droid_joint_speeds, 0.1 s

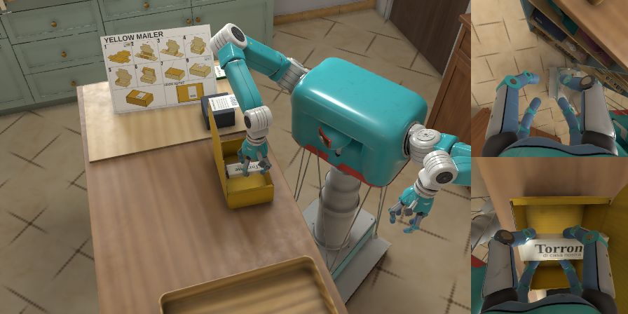R joints 135 52 -112 108 -54 69 -33, 418 -136 114, 5 -4 -100, 16 -99 5, 55, tips 0 -37 123, 36 0 123, 0 32 122, -32 0 122. L joints 91 108 -55 129 -60 88 5, 336 352 172, 21 -13 -97, 72 -66 24, 46, tips 0 29 123, 30 0 123, 0 -30 123, -29 0 123. Torso joints 325. Base. Camera 1248 552 1329, -50 -46 -73, -66 75 -2

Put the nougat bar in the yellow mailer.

[-0.06, -0.04, -0.02, 0.04, -0.07, -0.09, 0.06, 0.68, 0.000, 0.000, 0.000, 0.000, 0.000, 0.000, 0.000, 0.000, 0.000, 0.000, 0.000, 0.000, -0.01, 0.02, -0.01, 0.00, 0.00, -0.01, -0.02, 0.64, 0.000, 0.000, 0.000, 0.000, 0.000, 0.000, 0.000, 0.000, 0.000, 0.000, 0.000, 0.000, 0.000, 0.000, 0.000, 0.00]
